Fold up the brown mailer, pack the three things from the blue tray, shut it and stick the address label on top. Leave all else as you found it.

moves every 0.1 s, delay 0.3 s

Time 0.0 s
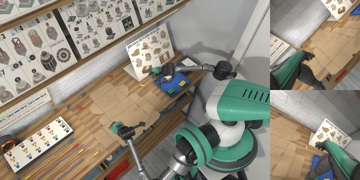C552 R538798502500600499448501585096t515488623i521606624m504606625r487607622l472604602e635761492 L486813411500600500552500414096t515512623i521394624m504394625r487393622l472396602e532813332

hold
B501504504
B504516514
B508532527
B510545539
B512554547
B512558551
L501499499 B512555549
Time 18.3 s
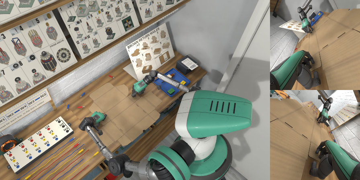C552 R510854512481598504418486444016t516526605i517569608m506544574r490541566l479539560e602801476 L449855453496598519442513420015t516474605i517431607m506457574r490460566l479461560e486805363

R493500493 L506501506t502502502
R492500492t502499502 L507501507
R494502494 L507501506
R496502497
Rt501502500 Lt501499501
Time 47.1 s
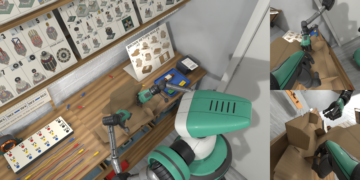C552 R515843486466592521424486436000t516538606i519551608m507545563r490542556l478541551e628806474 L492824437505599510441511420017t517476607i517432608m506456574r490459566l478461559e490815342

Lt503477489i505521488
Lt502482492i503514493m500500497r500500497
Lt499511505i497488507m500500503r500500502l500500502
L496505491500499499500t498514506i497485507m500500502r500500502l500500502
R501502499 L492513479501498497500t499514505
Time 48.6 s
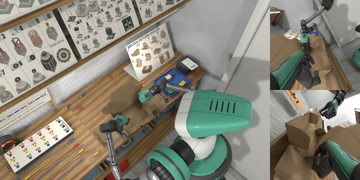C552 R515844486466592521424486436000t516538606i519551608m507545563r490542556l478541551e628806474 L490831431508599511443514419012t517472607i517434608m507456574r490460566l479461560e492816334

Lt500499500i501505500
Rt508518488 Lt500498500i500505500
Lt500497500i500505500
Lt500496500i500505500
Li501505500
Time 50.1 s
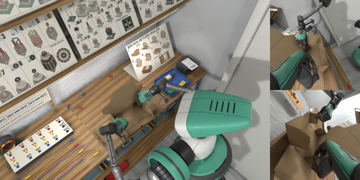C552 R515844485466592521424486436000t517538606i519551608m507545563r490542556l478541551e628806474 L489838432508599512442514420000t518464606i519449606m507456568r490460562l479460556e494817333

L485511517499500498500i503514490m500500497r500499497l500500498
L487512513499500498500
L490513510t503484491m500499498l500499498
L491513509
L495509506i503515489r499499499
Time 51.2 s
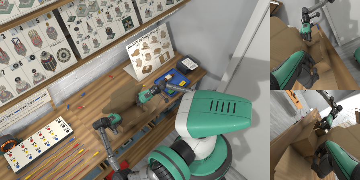C552 R515844485466592521424486436000t518538606i519551608m507545563r490543556l478542551e628806474 L479843442512599509442514420000t517463605i520449607m507455563r490458556l478459551e491815347

L499502500490502487500
L500500499489503485500
L500500499491502488500
L500500499495501494500
L500503500
L500505500t503485492i504516487
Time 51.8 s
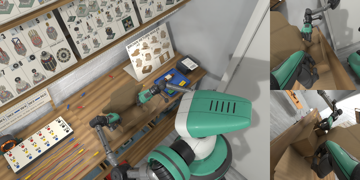C552 R515844485466592520424486436000t518538606i519551608m507545563r490543556l478542551e628806474 L480843442527596497442514420000t517463605i520449608m507455563r490457556l478458551e489812354

L500506500
hold
hold
Rt503510495i502490493
Rt499500500i500499500
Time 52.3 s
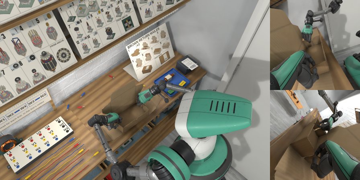C552 R516844485466592521424486436000t518537606i519551608m507545563r490543556l478542551e628806474 L480843442531595494442514420000t517463605i519449608m507455563r490456556l478458551e489811356

Rt500499500i500501500
Rt500498500i499502500
Rt501497500i500503500
Rt501497500i500503500
Rt500492501i499511500m500499504r500500503l501498502
Rt499490500i498514500m500498507r500499504l500499503
Rm500498508r500498507l501498505
Rt499498500m500500503l500499503
Ri500501499m500500503r500500504l501498504
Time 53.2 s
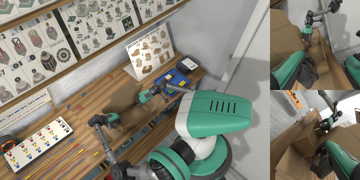C552 R516844485466592521424486436002t519533606i519556608m507544563r490543556l478542551e628806474 L480843442531595495442514420000t517463605i519449608m507455563r490456556l478458551e489811356

Rt500501500m499500504r500500502
Rm499501505r500500502l501499503 Lt503486493i504516486
Rm499501506
R498492503498501499500m500501506r500500502
R497474506495502497500m500502507
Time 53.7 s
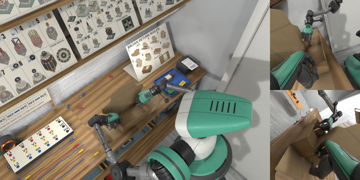C552 R516844485466592521424486436013t517526607i517567608m507543570r490541564l479539557e629806474 L480843442531595495442514420000t517463605i519449608m507455563r490456556l478458551e489811356

R498458507492502495500m500501504
R503451506490501494500m500500499
R512455504488501494500
R521460503485500495500
R528465501484499495500m500500498
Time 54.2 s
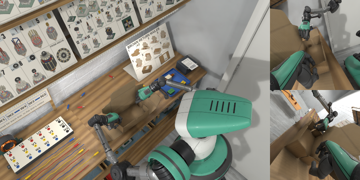C552 R515834487469594516423485439014t517526606i517568607m506544578r490541566l479539559e626803476 L480843442531595495442514420000t517463605i519449608m507455563r490456556l478458551e489811356

R531467501483499495500
R525475500486499496500
R513487501
hold
hold
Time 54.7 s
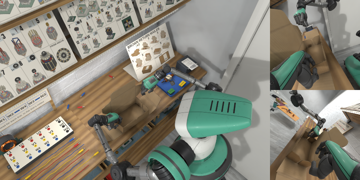C552 R526814487478597493421478443014t517526606i517568607m506544574r490541566l479539559e629796481 L480843442531595495442514420000t517463605i519449608m507455563r490456556l478458551e489811356

hold
R499501500 Lt503486494i504517485
hold
Rt500499502i500501503m500500501
Rt500494509i499509511m500501512
Rt500481517i500522517m499510532
Rt499470516i503531514m499539547
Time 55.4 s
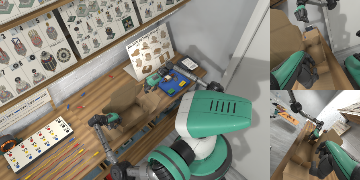C552 R530811486480597487421476444014t517526606i517568607m506544574r490541566l479539559e630795481 L480843442531595495442514420000t517463605i519449608m507455563r490456556l478458551e489811356

Rt501469508i506527506m500559538
Rt498480500i506515499m501545519
Rt498490497i504506498m501527502
Rt498496499i502503499m501511499
hold
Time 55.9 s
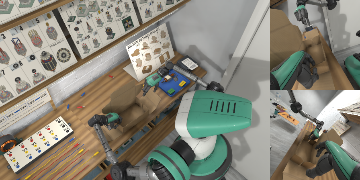C552 R530811486480597487421476444076t517497625i520600626m505577623r490541566l479539559e630795481 L480843442531595495442514420000t517463605i519449608m507455563r490456556l478458551e489811356

R504502504499500501500t499510501i501497500m500493500
R514504511498500503500t500516501i500490500m500488500
R523507518497501504500t500516501i500490500m500488500
R527507521496501505500t500513500m500488500 Lt503487495i504517484
R528508520496501505500t500507500i500493499m500488500
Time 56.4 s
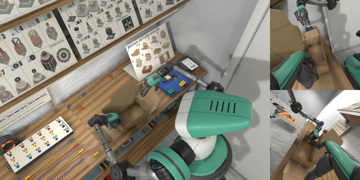C552 R530811487479597486421475444096t515489623i524602625m506604625r490541566l479539559e631795481 L480843442531595495442514420000t517463605i519449608m507455563r490456556l478458551e489811356

R528508520496501504500t500507500i500489500m500489500e522496494
R527509519497501504500t500506500i500489500m500495500e520495495
R526510520497501504500i500495500m500497500
R524514518497500504500i501500500
R521519516496500504500t500511499i500496500m500493499r500500498l500501499
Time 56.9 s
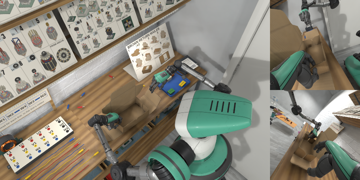C552 R543814495471594481423465447061t515509624i523587625m506583625r490541566l479539559e642795478 L480843442531595495442514420000t517463605i519449608m507455563r490456556l478458551e489811356

R516526511497500504500t500501500i500499500m500499500r500499500l500501500
R509530506498500503500t500498500m500501500
R503533503i500501500l500500501
R500534501499500501500
R493529495498500501500
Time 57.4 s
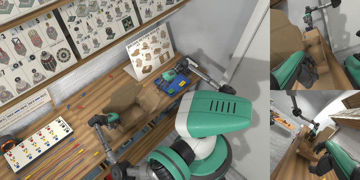C552 R554822503463590476425456450044t515519624i524579626m506577625r490541565l479539559e648796474 L480843442531595495442514420000t517463605i519449608m507455563r490456556l478458551e489811356

R481516486498500502500
R472501479499500502500e494506498
R472488478499500503500
R474480480498500503500 Lt504487496i505517483
R473480479497500504500
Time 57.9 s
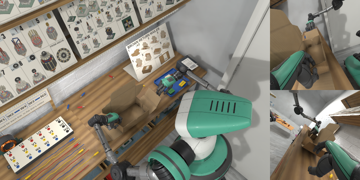C552 R552835502460588473427452451052t515513624i524580626m506580625r490540566l479539559e645802471 L480843442531595495442514420000t517463605i519449608m507455563r490456556l478458551e489811356

R470485477497500505500
R469490476497500505500
R469495476497500505500
R469501476497500505500
R475504480497500504500
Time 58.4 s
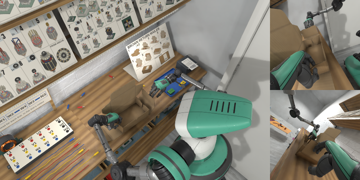C552 R538828490455584470430446453052t515513624i524580626m506580625r490540566l479539559e641805471 L480843442531595495442514420000t517463606i519449607m507455563r490456556l478458551e489811356

R486502489
hold
hold
hold
Ri500502500
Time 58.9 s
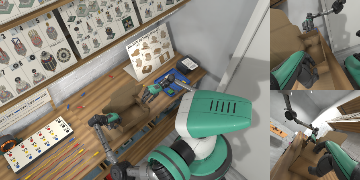C552 R526827479450580466434440455052t515513624i524580625m506580625r490540566l479539559e635810468 L480843442531595495442514420000t517463606i519449607m507455563r490456556l478458551e489811356

R499501501
R499502501
R498502501
hold
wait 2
R497505500t500505500i500495500m500495500
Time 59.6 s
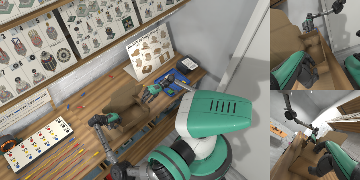C552 R526828480450580466434440455052t515513624i524581625m506580625r490540566l479539559e635810468 L480843442531595495442514420000t517463606i519449607m507455563r490456556l478458551e489811356

R494509499
R491511498t500505500e495502499
R490511498t499500500i500499500m501500500e495502500
R490509496t500508499i499495499m500496499r500501499l500500499
R491508495501501498500t501521496i499489498m500490498r500500497l500500497
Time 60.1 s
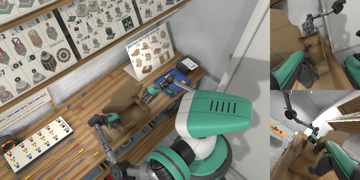C552 R524830479450580466434439455045t515517624i524578625m506576625r490540566l479539559e634811468 L480843442531595495442514420000t517463606i519449607m507455563r490456556l478458551e489811356

R494513497502501497500t503532491i499484497m499483496l501500497
R498521499502500497500i499486497m499485496r500500497
R499523499t499488503i501506502m500504502r500500502l500500502
R497522497t499478505i501510502m500508502l500500502 Lt503485493i504516484
R496521496501500497500t499472506i501512502m500510503
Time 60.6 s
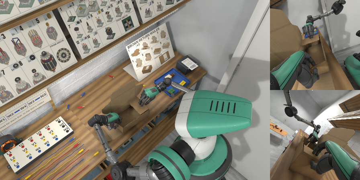C552 R521834478451581468432442455018t516534621i523567624m506569624r491540563l479539557e631812468 L480843442531595495442514420000t518464607i519449607m507455563r490456556l478458551e489811356

R497514499504500495500t500485501l500500501
R499514500505500491500t500499500i500501500l500500501
R498516499505500489500t500506499i500497500m500499500r499500501
R498516499503500491500m500498499
Ri500496499m500497499
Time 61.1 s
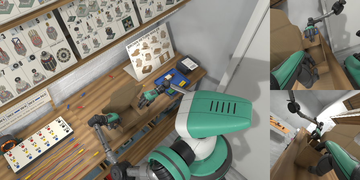C552 R521841477454584472431446452050t515513625i524578626m506578626r490540565l479539559e630813467 L480843441531595495442514420000t518464607i520449606m507455563r490456556l478458551e489811356

R498516498m500496499r500499502
Rt500501500i499497499m500496499
Ri499497500m500496499r501499503
R499514498499499493500t500504500i499500500m500499499r501500502
R499511499502499488500t500504500i500501500
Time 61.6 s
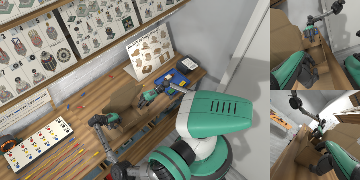C552 R521841478459588477427453450041t515519624i524575625m506576626r490540564l479539559e631811469 L480843442531595494442514420000t518464607i520449606m507455563r490456556l478458551e489811356

R499508499505499484500t500504500i500501500
R499505499506499483500t500504500m500500501
R499503499507499483500t500504500m500500501
R499501499507500484500t500504500
R500500499506500487500t500504500m500499499
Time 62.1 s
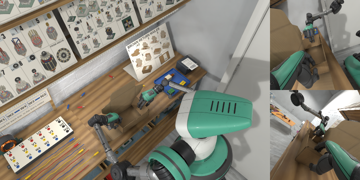C552 R522841478470594483422465447038t515523624i524576625m506577625r491540564l479539559e630809471 L480843442531595494442514420000t518464607i520450606m507455563r490456556l478458551e489811356

Rt500503500
Rt500503500
Rt500503500 Li504516486
Rt500503500m500500501
Rt500503500m500500501
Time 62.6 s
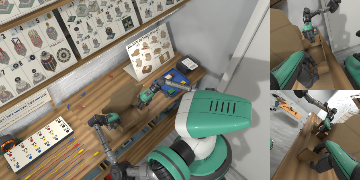C552 R522840478487599493418485445032t515529624i524576625m506578625r491540565l479539560e626804476 L480843442531595494442514420000t518464607i520450606m507455563r490456556l478458551e489811356

Rm500499500
Rt500503500m500499499
Rt500503500
hold
Rt500503500i500499500m500499500
Ri500499500m500499500
Rt499503500
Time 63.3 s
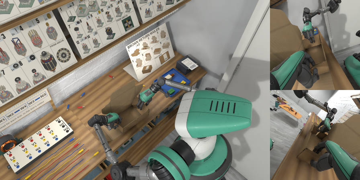C552 R522840478487599493418485445027t516535624i524576625m506578625r491540566l479539560e626804476 L480843442531595494442514420000t518464607i519450607m507455563r490456556l478458551e489811356

Rt500505498i500496500m500496500
Rm500496499r499500499l500500499
Rt501506498i500495499m500495499r499500498l500500498
Lt503484492
Rt501507498r500500498
Rt501508497l501500499
Rt501509497i499496500m500496499
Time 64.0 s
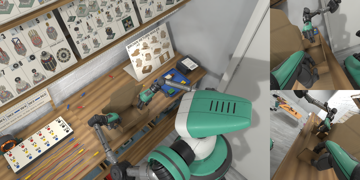C552 R522840478487599493418486445023t515537624i524575625m506577625r490541565l478539559e626804476 L480843442531595494442514420000t518464607i519450607m507455563r490456556l478458551e489811356

R500501501t501509497r500500499l500501499
Rt501510497i499495500m500495499l500501499
R501500502t502511496i500494499r500500498
Rt502512496i500494499m500495499l500500499
Rt502513495i500493498m499494498
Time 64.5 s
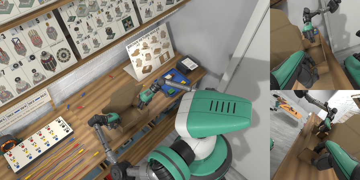C552 R522840478488599493418486445020t515539623i523573625m506575625r490541563l479539557e626804476 L480843442531595494442514420000t518464607i519449607m507455563r490456556l478458551e489811356

Ri499492498m499493498
Rt502514495l501500499
Rt502515494i499492498m500493498r500500499
Ri499491498m500492498
Rt502517493m500491498
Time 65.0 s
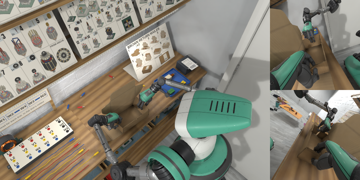C552 R523840478488599493418486445016t516541623i524571625m506573624r490541561l478540556e626804476 L480843442531595495442514420000t518464607i519449607m507455563r490456556l478458551e489811356

hold
Rt503519492i499490498m500491497r500501499l500500499
R500500501t503520491i499489498m500490497
hold
R501499501t503521490i499487497m499488496r500500499
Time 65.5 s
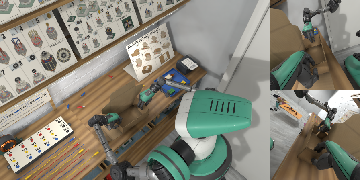C552 R523840478488599493418486445014t515542623i523571625m506573625r490541561l479540555e626804476 L480843442531595494442514420000t518464607i519449607m507455563r490456556l478458551e489811356

Rt503522489l500501499 Lt503484491i504515487
Rt503523489i498486496m499487496r500500499
Rt503524488r500500499
hold
Rt504526487i499485496m500486495r500500498
